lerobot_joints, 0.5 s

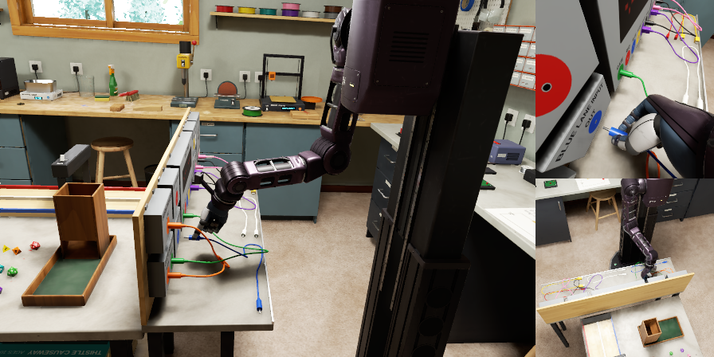R joints 1 0 -18 87 -21 -71 129, 446 -93 78, 50 39 -77, -2 -89 -46, 3, tips 15 28 105, 13 48 106, 6 38 54, -8 35 48, -18 34 44. Torso joints 871. Base. Camera 360 808 611, -9 -92 -38, -100 8 6
{"j1.pos": 0.8, "j2.pos": -0.5, "j3.pos": -17.8, "j4.pos": 87.0, "j5.pos": -21.1, "j6.pos": -70.6, "j7.pos": 129.3, "grip.pos": 3, "thumb_x.pos": 14.8, "thumb_y.pos": 27.8, "thumb_z.pos": 104.7, "index_x.pos": 13.2, "index_y.pos": 48.5, "index_z.pos": 105.6, "middle_x.pos": 5.9, "middle_y.pos": 37.7, "middle_z.pos": 53.9, "ring_x.pos": -8.4, "ring_y.pos": 35.4, "ring_z.pos": 47.9, "little_x.pos": -18.1, "little_y.pos": 34.2, "little_z.pos": 43.8, "t1.pos": 870.8, "forward.pos": 0.0, "left.pos": 0.0, "turn_left.pos": 0.0}

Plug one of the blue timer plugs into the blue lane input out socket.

{"j1.pos": 2.6, "j2.pos": -0.4, "j3.pos": -17.1, "j4.pos": 85.7, "j5.pos": -19.9, "j6.pos": -71.2, "j7.pos": 128.3, "grip.pos": 0, "thumb_x.pos": 14.1, "thumb_y.pos": 35.6, "thumb_z.pos": 102.4, "index_x.pos": 14.3, "index_y.pos": 40.3, "index_z.pos": 102.8, "middle_x.pos": 5.8, "middle_y.pos": 37.7, "middle_z.pos": 53.6, "ring_x.pos": -8.5, "ring_y.pos": 35.4, "ring_z.pos": 47.9, "little_x.pos": -17.8, "little_y.pos": 34.2, "little_z.pos": 43.9, "t1.pos": 870.8, "forward.pos": 0.0, "left.pos": 0.0, "turn_left.pos": 0.0}
